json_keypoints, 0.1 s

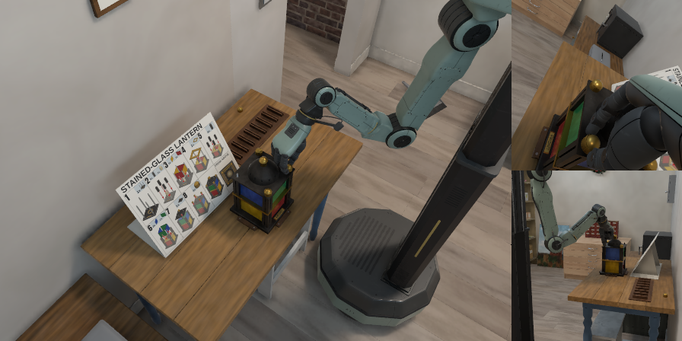R 372 352 220, 1 0 -100, 28 96 1, 5, tips 12 40 149, 29 74 151, 8 54 84, -13 50 75. Base. Camera -16 1113 1285, 34 -51 -79, -82 -57 1
{"arm": {"points": [371.7, 351.7, 339.7, 368.8, 339.9, 219.6, 376.0, 364.4, 219.7], "thumb": [11.7, 39.6, 148.9], "index": [28.8, 74.3, 150.6], "middle": [8.3, 54.2, 84.0], "ring": [-13.4, 50.0, 75.0]}, "base": [0.0, 0.0, 0.000]}

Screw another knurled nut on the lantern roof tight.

{"arm": {"points": [371.6, 351.4, 340.1, 369.5, 342.2, 220.0, 375.1, 361.6, 220.2], "thumb": [22.3, 46.6, 146.4], "index": [22.3, 66.7, 148.2], "middle": [8.3, 54.1, 83.6], "ring": [-13.4, 50.0, 74.7]}, "base": [-0.1, 0.0, 0.000]}
